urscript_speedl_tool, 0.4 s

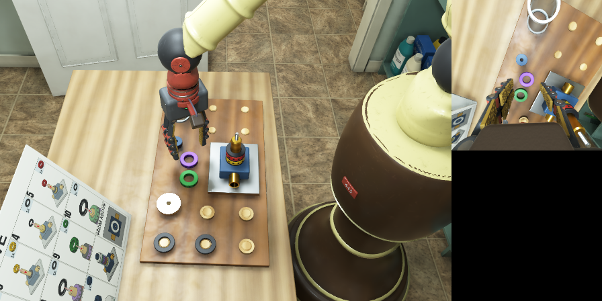R -63 774 600, 1 100 0, 91 -1 42, 62. Camera 864, 3 80 60, 100 -4 0

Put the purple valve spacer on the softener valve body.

speedl(in_tool([0.001, 0.000, 0.096, 0.00, 0.00, 0.00]), a=5)
rq_move(136)
